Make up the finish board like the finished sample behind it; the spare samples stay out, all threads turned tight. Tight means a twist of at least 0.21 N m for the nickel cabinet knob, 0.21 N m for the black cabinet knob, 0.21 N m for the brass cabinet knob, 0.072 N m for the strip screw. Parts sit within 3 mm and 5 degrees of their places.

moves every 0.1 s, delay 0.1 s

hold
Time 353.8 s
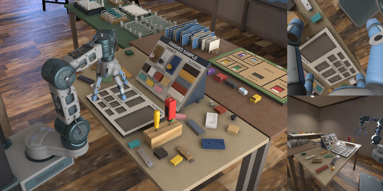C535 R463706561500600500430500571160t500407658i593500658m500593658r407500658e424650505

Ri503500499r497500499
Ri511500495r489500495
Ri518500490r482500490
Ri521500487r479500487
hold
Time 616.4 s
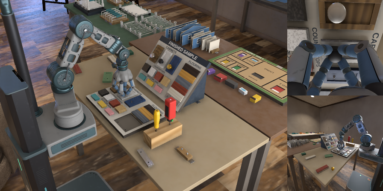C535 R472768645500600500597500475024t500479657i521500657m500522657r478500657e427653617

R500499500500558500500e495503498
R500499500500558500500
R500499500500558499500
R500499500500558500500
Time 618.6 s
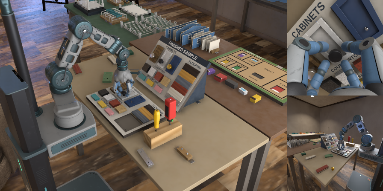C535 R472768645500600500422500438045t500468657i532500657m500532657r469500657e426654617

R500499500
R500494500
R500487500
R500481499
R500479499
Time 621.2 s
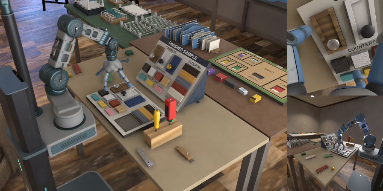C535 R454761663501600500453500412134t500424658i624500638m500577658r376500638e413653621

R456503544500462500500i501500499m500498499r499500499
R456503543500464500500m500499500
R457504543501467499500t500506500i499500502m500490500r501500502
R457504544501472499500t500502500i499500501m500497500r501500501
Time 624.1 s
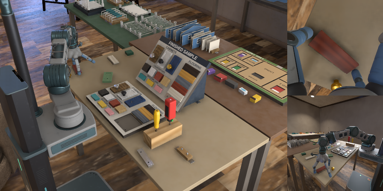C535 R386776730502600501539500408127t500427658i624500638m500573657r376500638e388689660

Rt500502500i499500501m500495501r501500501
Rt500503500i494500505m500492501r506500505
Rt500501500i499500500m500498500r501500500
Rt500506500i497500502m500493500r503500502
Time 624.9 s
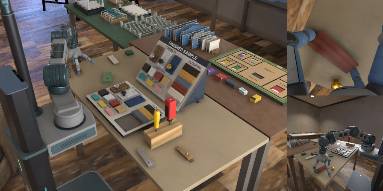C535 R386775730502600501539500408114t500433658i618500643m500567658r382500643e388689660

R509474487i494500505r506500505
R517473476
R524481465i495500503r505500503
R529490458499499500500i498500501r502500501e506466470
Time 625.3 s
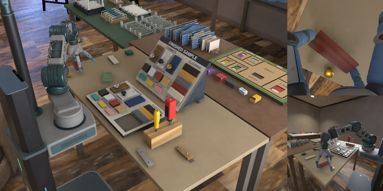C535 R391766723502600502540501408114t500433658i613500648m500567658r388500648e389679655

R531496456499498500500
R531498456i499500501r501500501
R531499456499499499500
R531499456499498499500
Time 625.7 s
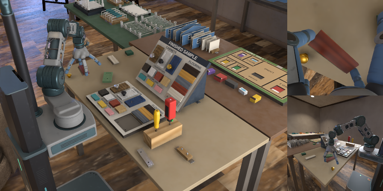C535 R405764704502600502541501409114t500433658i610500649m500567658r390500649e393665642

R531499456
R531500456499498500500
R531500456
R531499456499498500500
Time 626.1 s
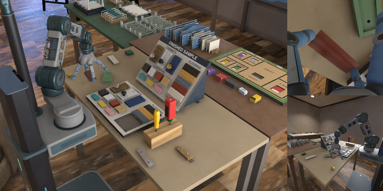C535 R418764686503600502544500410114t500433658i609500650m500567658r391500650e397656631

R531499456
R531499457500498500500
R530499457500498500500
R530499456499498500500e507494480
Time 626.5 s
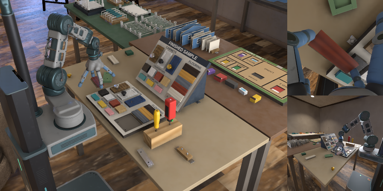C535 R431763667502600502547501412114t500433658i609500650m500567658r391500650e402650621

R531500456499498500500
R530500456499498500500
R531499457
R531499457499499500500
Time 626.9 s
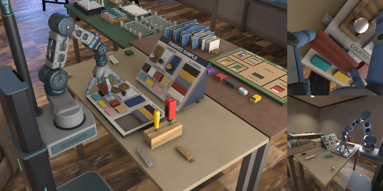C535 R444763648502600502550501413114t500433658i609500650m500567658r391500650e405648612

R531499456499498500500
R531500456499498500500
R531500456499498500500
R531499457
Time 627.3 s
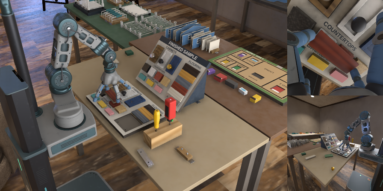C535 R458763630502600502552500415114t500433658i609500650m500567658r391500650e411646607

R530499457500499500500
R531499456500498500500
R531500456
R531500457499499500500e522505490
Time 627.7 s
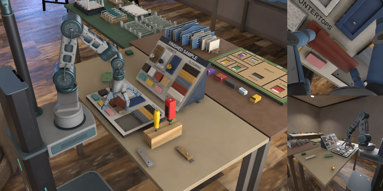C535 R471763611502600502554501416114t500433658i609500650m500567658r391500650e419646603

R530500457499499500500
R527502460
R524507466
R516508478
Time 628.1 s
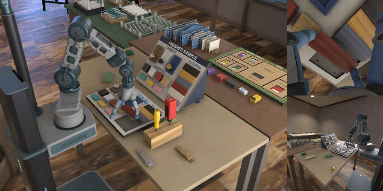C535 R483764594502600502555501417114t500433658i609500650m500567658r391500650e430648599

R507503490500499499500
R501500498
hold
hold
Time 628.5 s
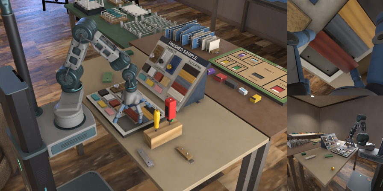C535 R486765589502600502556500417114t500433658i609500650m500567658r391500650e435649596

R501507500501501501500
R502514500502501502500
R502514500502500502500
R500509500
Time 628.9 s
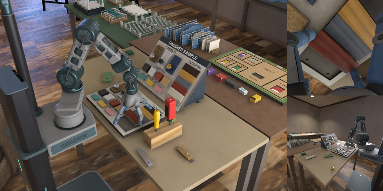C535 R487769589500600504555503417114t500433658i609500650m500567658r391500650e438650596

R500504499
R501502498
R501502498499500499500
R500502500497500498500
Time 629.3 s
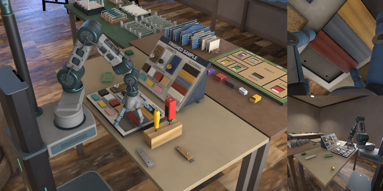C535 R487771589500600504556503417114t500433658i609500650m500566658r391500650e441651595

R500502502
R501501503
hold
R500500501500500500500
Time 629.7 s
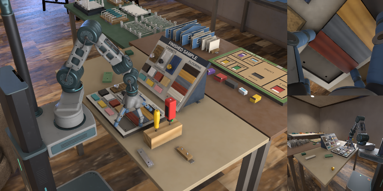C535 R487772589502600501556500417114t500433658i609500650m500567658r391500650e440651596

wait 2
Rt500502500m500497500
Rt500499500m500499500
Rt500498500m500502500
Rt500496500m500503500
Rt500497500
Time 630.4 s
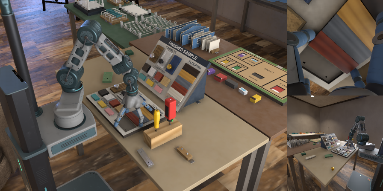C535 R487772590502600501556500417117t500432658i609500650m500569657r391500650e440651596

hold
Ri506500495r493500495
Ri510500492r490500492
R500495500i512500491r489500491
R500487500r491500493
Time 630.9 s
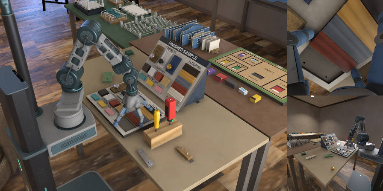C535 R487772590502600501556500417121t500430658i614500646m500570657r386500646e440651596

R494478509500497500500i506500495r494500495
R485471525499490500500
R475471539499483501500
R469475547499478502500i501500499
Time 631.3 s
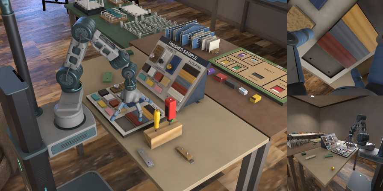C535 R484763594502600501561500421121t500430658i623500639m500570657r377500639e431648599

R470481546499479502500
R474485540500484501500
R482490527500491501500
R492495512
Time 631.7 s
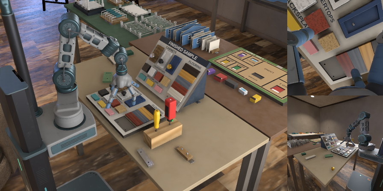C535 R472754613500600500581499441121t500430658i624500639m500570657r376500638e415645603

R499499503
R500501500501500500500
hold
hold
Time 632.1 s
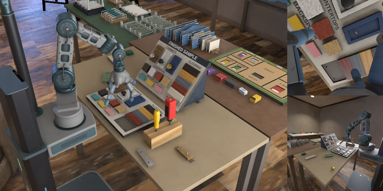C535 R470753616500600500583500444121t500430658i624500639m500570657r376500638e413644603

B504500503
B514500510
B529500519
B542501527
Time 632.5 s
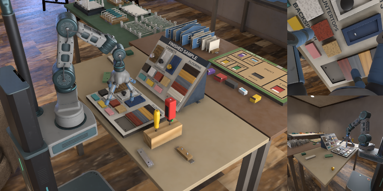C535 R470753618500600500583500445121t500430658i624500639m500570657r376500638e415644605

B551501533
B555502535
B556502535
B551501532
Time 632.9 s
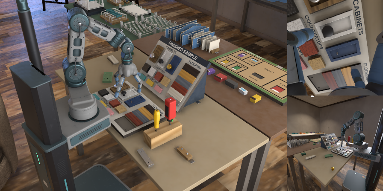C535 R480753639500600500588500453121t500430658i624500639m500570657r376500638e426644620

B542501526
B530501520
R499499499 B516500510
hold
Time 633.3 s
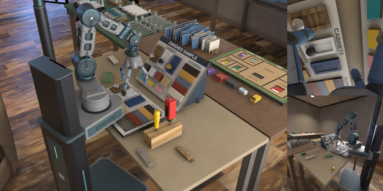C535 R487753658500600500592500461121t500430658i624500639m500570657r376500638e435644634

hold
hold
hold
hold
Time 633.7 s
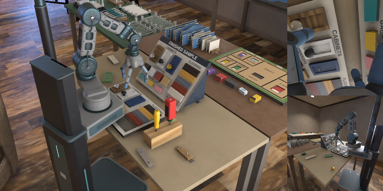C535 R488753659500600500592500461121t500430658i624500639m500570657r376500638e435644635

hold
R493502516500493500500t500497500m500503500 B500500500
R486504534500485500500
R480506549500475500500m500502500
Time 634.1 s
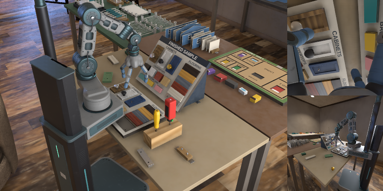C535 R487753661500600500593500464122t500429658i624500639m500571657r376500638e435645636

R478507557500467500500
R476508560500461500500
R475508561500457500500
R476507558500455500500
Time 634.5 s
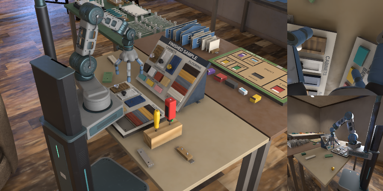C535 R478756684500600499600500509126t500427658i624500639m500573657r376500638e437647644

R477507556500454500500
R478507554500454500500
R479507553501455500500e497517530
R479507553501455500500e496518530
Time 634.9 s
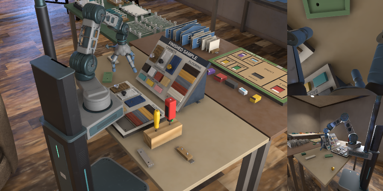C535 R467759708501600498571501570126t500427658i624500639m500573657r376500638e438652658

R477507554501455499500
R477507557501455499500
R477507559501456500500
R476508560501459500500
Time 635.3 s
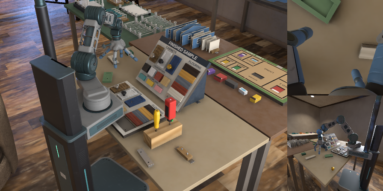C535 R458762732502600499512501599126t500427658i624500639m500573657r376500638e437661673

R477509559501464500500
R480512550501474500500
R486513537502483500500
R493508520502492500500
